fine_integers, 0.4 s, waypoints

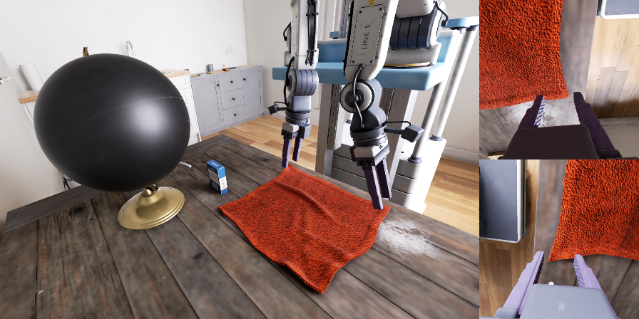R 593 23 33, 0 -14 -99, 100 5 0, 44. L 597 295 32, -3 34 -94, -100 -5 1, 43. Camera 1092 426 381, -53 -71 -46, -77 63 -9
59297,2343,3284,20926,22032,-1492,4414,59694,29479,3165,-20870,19906,3763,4268

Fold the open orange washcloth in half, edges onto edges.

59470,2266,1600,20918,22040,-1448,3314,59963,29479,1588,-20941,19827,3756,3268
